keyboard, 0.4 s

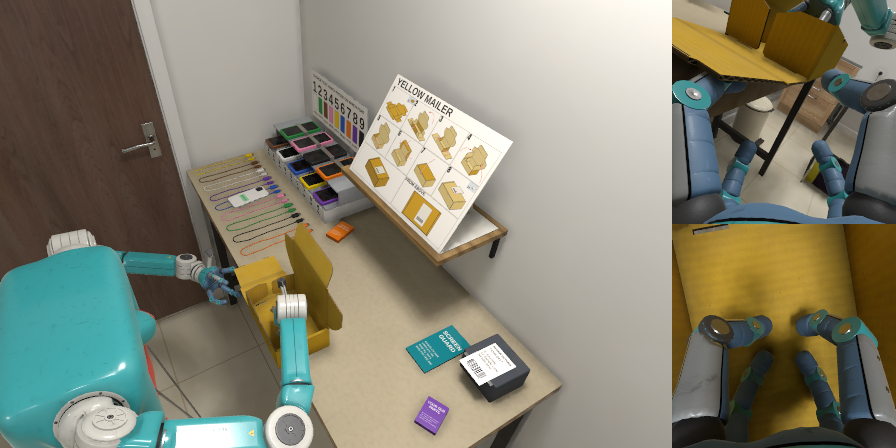R -138 1027 780, -14 86 50, 86 35 -36, 31, tips 0 -22 123, 22 0 123, 0 23 123, -23 0 123. L -327 1061 926, 83 -10 -55, -28 -93 -25, 76, tips 0 45 123, 45 0 123, 0 -45 123, -45 0 123. Base. Camera 1900, 0 65 76, 100 0 0

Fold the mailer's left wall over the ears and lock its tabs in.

R> z8 middle 0 -1 0 L> d7 r44 s6 i7 e4 l3
